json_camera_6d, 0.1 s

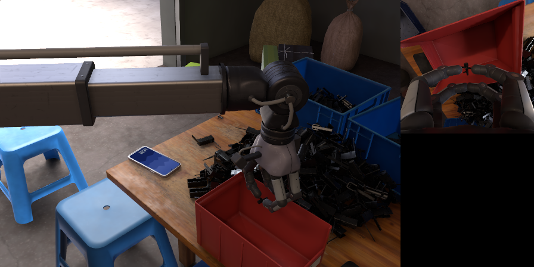R 137 130 774, 0 84 55, -48 -48 74, 14, tips 18 -16 131, 18 15 131, -18 6 130, -18 -6 130. Camera 1185, 0 -84 -55
{"arm": {"position": [0.137, 0.130, 0.774], "rotation": [-0.878, 0.264, -0.400, -0.479, -0.479, 0.735], "gripper": 0.014, "thumb": [0.018, -0.016, 0.131], "index": [0.018, 0.015, 0.131], "middle": [-0.018, 0.006, 0.130], "ring": [-0.018, -0.006, 0.130]}}

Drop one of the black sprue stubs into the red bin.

{"arm": {"position": [0.137, 0.130, 0.774], "rotation": [-0.874, 0.268, -0.406, -0.487, -0.477, 0.732], "gripper": 0.000, "thumb": [0.018, -0.014, 0.131], "index": [0.018, 0.013, 0.130], "middle": [-0.018, 0.004, 0.130], "ring": [-0.018, -0.004, 0.130]}}
